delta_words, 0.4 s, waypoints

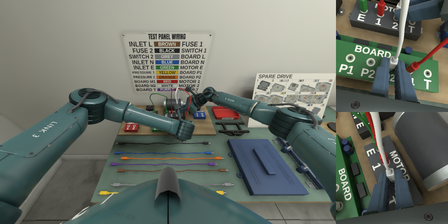R 64 459 501, -70 69 18, 24 0 97, 10. L 58 459 395, 0 70 72, 100 0 0, 10. Base. Head 0 43. Camera 517, 0 68 73, 100 0 0

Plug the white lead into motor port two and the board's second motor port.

R right 1 down 17 tipright 1 close 10 L down 16 tipnear 1 close 10 B500500500 E500500
